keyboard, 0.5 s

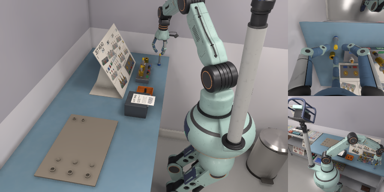R 149 697 1443, -1 100 1, -61 0 -79, 36, tips 0 -26 147, 22 13 147, -23 13 147. Base. Camera 807, 3 60 80, 100 -6 0

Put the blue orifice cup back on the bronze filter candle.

> d1 f74 w1
